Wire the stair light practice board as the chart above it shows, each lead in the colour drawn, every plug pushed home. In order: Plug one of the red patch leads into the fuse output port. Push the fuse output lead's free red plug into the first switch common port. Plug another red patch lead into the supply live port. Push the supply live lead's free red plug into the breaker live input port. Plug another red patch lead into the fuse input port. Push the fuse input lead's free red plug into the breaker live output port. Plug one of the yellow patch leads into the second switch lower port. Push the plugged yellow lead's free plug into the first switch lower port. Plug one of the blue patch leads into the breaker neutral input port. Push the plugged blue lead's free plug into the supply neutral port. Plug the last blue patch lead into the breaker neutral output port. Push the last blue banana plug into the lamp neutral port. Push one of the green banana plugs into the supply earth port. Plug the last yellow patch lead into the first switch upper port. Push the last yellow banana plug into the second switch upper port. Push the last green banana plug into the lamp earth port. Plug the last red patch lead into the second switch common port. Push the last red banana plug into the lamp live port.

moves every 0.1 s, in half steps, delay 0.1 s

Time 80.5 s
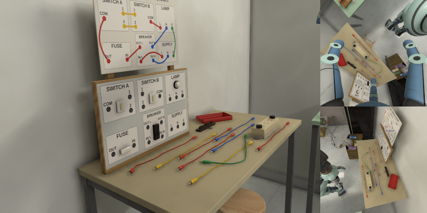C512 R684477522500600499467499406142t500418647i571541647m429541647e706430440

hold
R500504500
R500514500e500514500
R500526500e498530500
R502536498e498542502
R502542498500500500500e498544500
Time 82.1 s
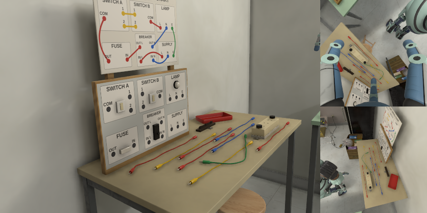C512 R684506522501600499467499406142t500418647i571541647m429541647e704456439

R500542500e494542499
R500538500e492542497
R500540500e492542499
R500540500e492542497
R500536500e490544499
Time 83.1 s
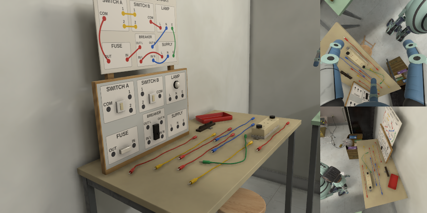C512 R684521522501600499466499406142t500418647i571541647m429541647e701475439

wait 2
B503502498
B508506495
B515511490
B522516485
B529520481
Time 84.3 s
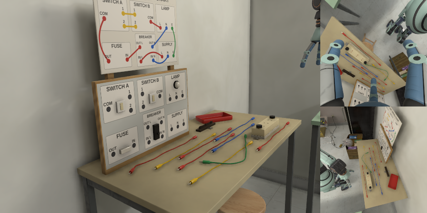C512 R668521518500600499457499410142t500418647i571541647m429541647e675475434

B550534467
B551535466
B551535466
B550534467
B548532469
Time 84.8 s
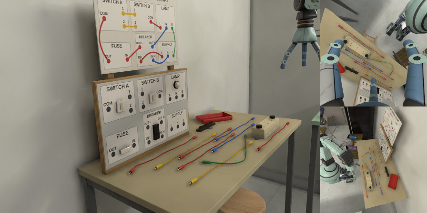C512 R646521516500600499446499416142t500418647i571541647m429541647e644475431

B544530471
B539527474
B534524477
B529521480
B524517484
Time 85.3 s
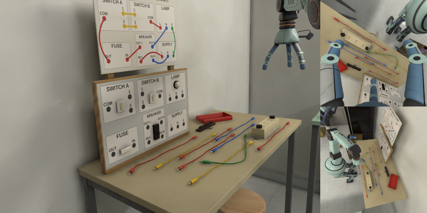C512 R629521516500600499437499422142t500418647i571541647m429541647e617475432

B517512488
B510507493
hold
hold
Rt500501500i499499500m501499500
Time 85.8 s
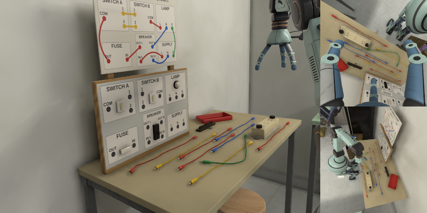C512 R623521517500600499434499425142t500418647i571541647m429541647e608475434

Ri496498501m504498501
Rt500519506i484491505m516491505
Rt500524507i483491505m517491505
Rt500524506i483490504m517490504
Rt500528502i483490502m517490502
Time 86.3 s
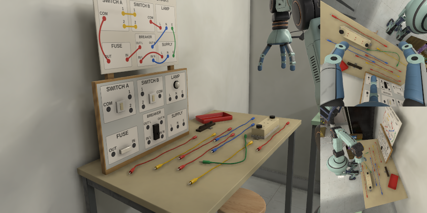C512 R623521517500600499434499425120t500433652i559534650m441534650e608475433

Rt500528500i486492501m514492501
Rt500529497i488493500m512493500
Rt500529493i491495499m509495499
Rt500529489i493496498m507496498
Rt500528486i495497498m505497498
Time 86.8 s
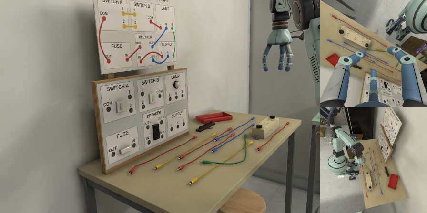C512 R623521517500600499434499425061t500475651i539523652m461523652e608475433

Rt500526484i495497498m505497498
Rt500522484i495497498m505497498
Rt500499503i495497497m505497497
Rt500508493i488493498m512493498
Rt500517477i489494499m511494499
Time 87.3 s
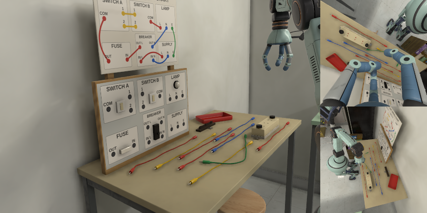C512 R623521517500600499434499425039t500511632i531518649m469518649e608475433

Rt500517483i490494500m510494500
Rt500510490i491495499m509495499
Rt500502495
Rt500501496
Rt500501496
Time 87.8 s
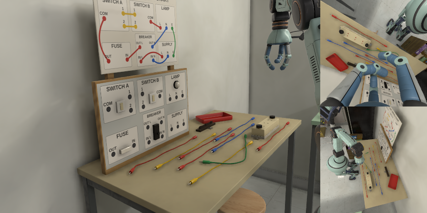C512 R623521517500600499434499425028t500526617i517510647m483510647e608475433

Rt500501496
Rt500501496
Rt500501496
Rt500501496
Rt500501496
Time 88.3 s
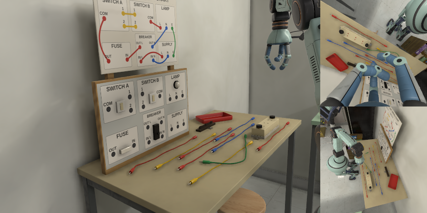C512 R623521517500600499434499425027t500528609i516509647m484509647e608475433

R498502500t500500496
R484510496498500502500t500500496
R464522494494504503500t500500497
R445536492491518507500
R431548489489534511500
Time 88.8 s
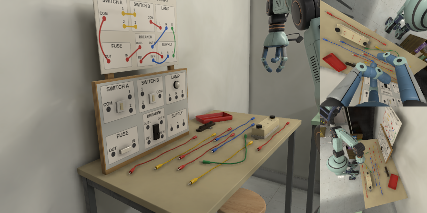C512 R618524516498600496432496427027t500528603i516509647m484509647e608475433

R425550486487546513500
R425550486485552512500
R429546489483554510500
R435542491483554506500
R439540490481554504500
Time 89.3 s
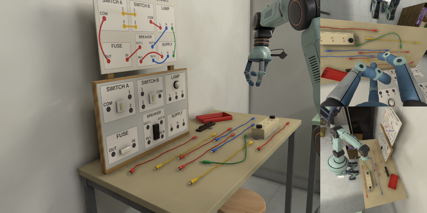C512 R598538512486598486408482466027t500528603i516509647m484509647e606475433

R443540490479556504500
R445538492479556504500
R447536490478556502500
R449534491478554500500
R449534491476552500500
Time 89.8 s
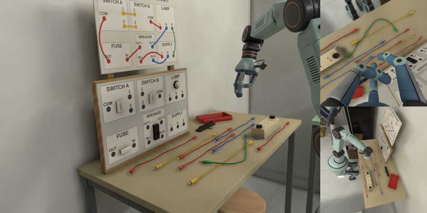C512 R582548509475594477404480521027t500528602i516509647m484509647e605476437

R448534493474552497500
R450534493474552495500
R453534491474552495500
R451534491472552495500
R450532493473550493500
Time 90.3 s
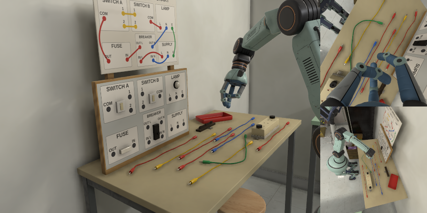C512 R568557506466589470426495567027t500528602i516509647m484509647e603478442

R450532493471550491500
R450534493469548491500
R451536491469548489500
R451536491469548487500
R449536491469548487500
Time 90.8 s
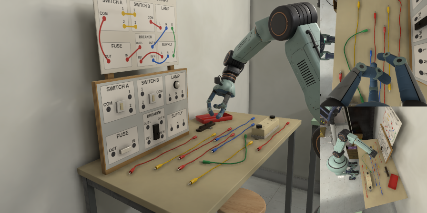C512 R554567503460584462465524590027t500528603i516509647m484509647e600482448

R448536493467546487500
R446538492465546486500
R445540492467544485500
R441544490466544482500
R439548490464542480500
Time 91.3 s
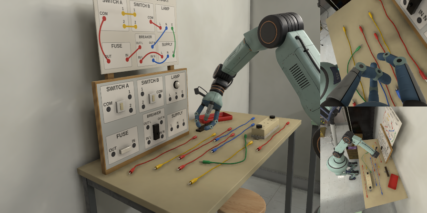C512 R539577500455577455509554584027t500528602i516509647m484509647e595487456

R441550490464540480500
R449552491470534483500
R462550494475528485500
R478544496481520488500
R492534499487512493500
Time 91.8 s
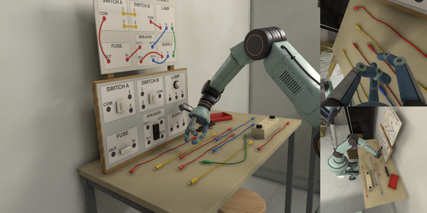C512 R525591498453572448543570557027t500528602i516509647m484509647e587496464

R498518500
R500506500
hold
hold
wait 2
R490506485
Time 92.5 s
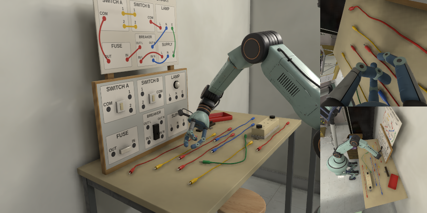C512 R525594498453570447547571553027t500528602i516509647m484509647e585499467

R479512468
R474514461500498498500
R476516463
R484520478
R493524491
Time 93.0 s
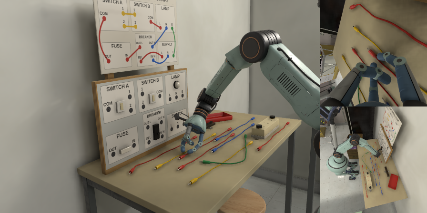C512 R520597490454571447547571553027t500528603i516509647m484509647e583499464

R498524498
R500522500
Rm501503501
Ri499509502m501509502
R496512496i499514503m500515503
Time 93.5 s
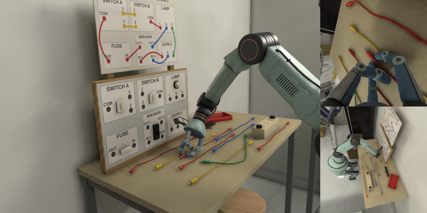C512 R519601489453571447547571553023t500528602i515503645m485503645e582500466

Ri501515504m498516504
Ri488506500m512506500
Ri483497492m517498492
Rt500500498m517498491
R498512498i491500495m508501496
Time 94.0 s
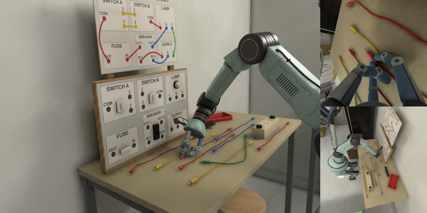C512 R519601489453571447547570553015t500528603i509503645m492503644e581500465

Ri493504497m506504498
Ri494505498m505505499
Ri493504498
Rt500500501i492503498m504505500
Ri492502497m503505500
Rt500500502m503505501
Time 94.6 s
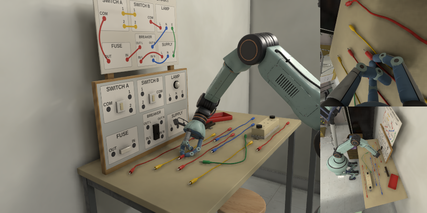C512 R519602489453571447547570553014t500528601i509501642m493501642e581500466

hold
Rt500500498i491502496
Rt500499497i489501495
R500504498500500500500i488500494
R498488498502504500500i487499493
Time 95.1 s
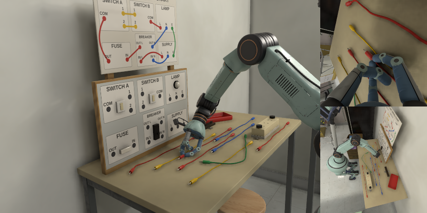C512 R519602489453571447547570553013t500528600i508501642m492501642e581500466

R495470493506508503500
R482456482510522501500t500500501m510500496
R465454470512536499500t500501501i489497493m513498493
R448464458510546497500t500501502m515497492
R438476453508552497500t500501502m515497492
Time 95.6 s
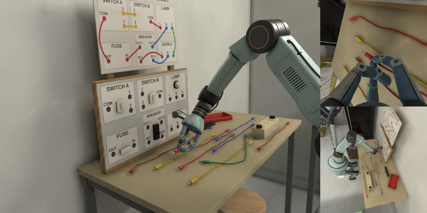C512 R513593485444574463557567548013t500528600i506502641m492504643e585491455

R437484451506554497500i488498493m515498492
R439488451502556498500t500499498m515498491
R440492454500554500500
R440494454500554500500
R440494456500554502500
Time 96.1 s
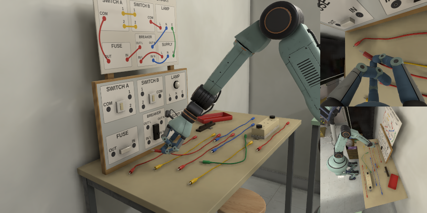C512 R496590472436577497576564515011t500528600i507502642m494503642e588482439

R438494453500556504500
R436494453498554504500
R433494453497554506500
R428492454497554508500t500501502
R424492456499554510500
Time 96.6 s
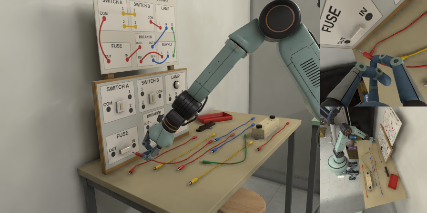C512 R478588460440575529571566474011t500527600i507502642m494503642e581483431

R433496469499544510500
R441496484499534510500t500500498
R462498500499520506500
R477500508502508504500
R489500509
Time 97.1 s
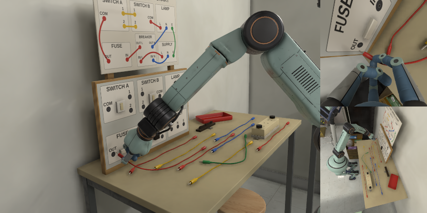C512 R464587455448572546554570453012t500528599i507501642m494503642e567490426

hold
R500500500500500502500
hold
R500498500500500500500
hold
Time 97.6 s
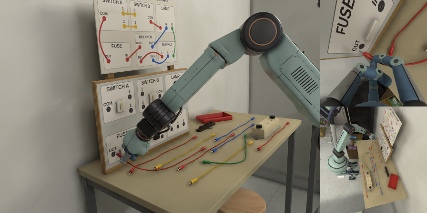C512 R463587456447571547553571453012t500528599i507501642m494503642e566491427

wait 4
R500502502
hold
hold
hold
R498502502493506491500
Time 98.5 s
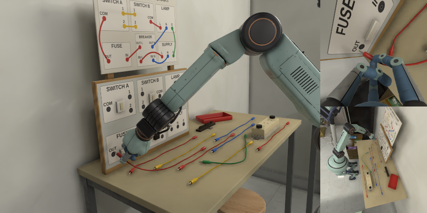C512 R463587456447571547553571453012t500528599i507501642m494503642e566491427

R496504502486512482500
R494506501482514480500
R496508502484514482500
R498506500491508489500
R500502498496502496500
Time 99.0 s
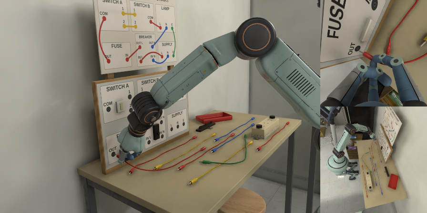C512 R462589457461582543556557441012t500528599i507501642m494503642e562494427

hold
hold
hold
R498494502493502493500
R498488502486502484500
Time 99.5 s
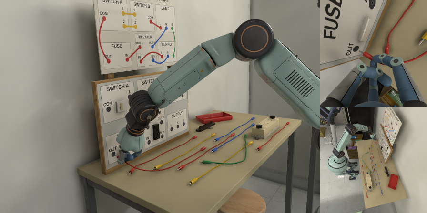C512 R462589456464584541557554439012t500528599i507501642m494503642e561495427

R498486502482500480500
R496486502484500480500
R496492502489500489500
R494498503
R493500507
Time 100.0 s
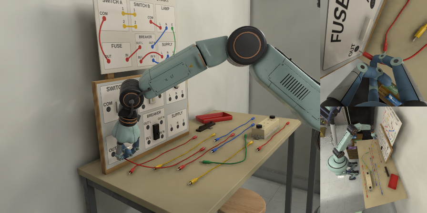C512 R461586457477592530563538433012t500528599i507501642m494503642e558499429

R491500507
R491498507
R493498507
R495498506
hold
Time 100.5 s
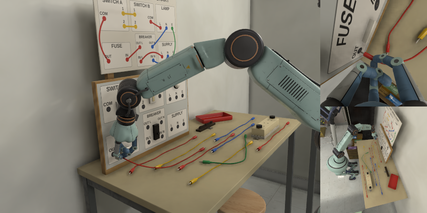C512 R460586458477592530563538432013t500528599i508503642m495504642e556500430

hold
hold
hold
hold
R502500498
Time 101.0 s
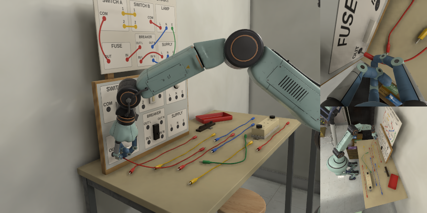C512 R460586458477592530563538432013t500528599i508504643m495505642e556501430

R507502493
R511502489
R511500489
R507500495
R502502498500500498500
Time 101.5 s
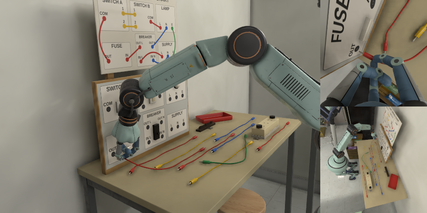C512 R462586456476592530563538433012t500528599i508502642m495504642e558499429

hold
hold
hold
hold
hold
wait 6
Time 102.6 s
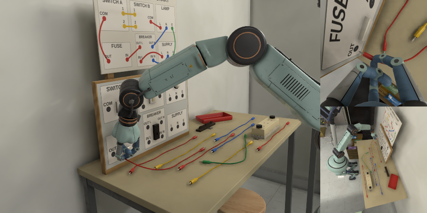C512 R462586456477592530564538433012t500528599i508502642m495504642e558499429

hold
hold
hold
hold
hold
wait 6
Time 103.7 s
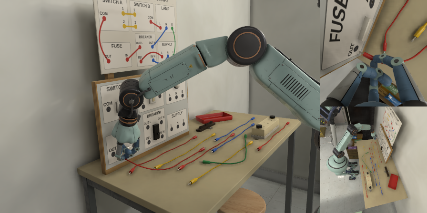C512 R462586456477592530564538433012t500528599i508502642m495504642e558499429

hold
hold
hold
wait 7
R498498504495506493500
R495494506489510489500
